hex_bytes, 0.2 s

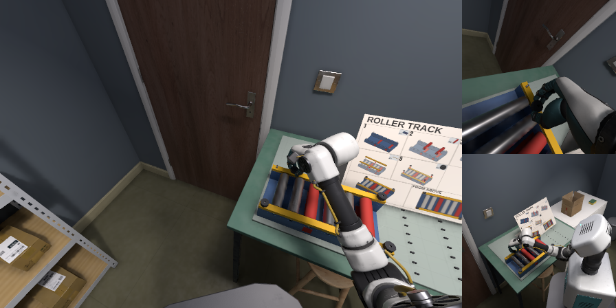R 225 526 448, 0 100 1, -21 -1 98, 20, tips 15 30 124, 24 65 125, 6 65 125, -10 43 56, -22 42 51. Base. Camera 653, 0 71 71, 100 0 0

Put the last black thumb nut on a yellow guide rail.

84A8BE811851819640F15800800800800800800800800800800800800800800800800800800
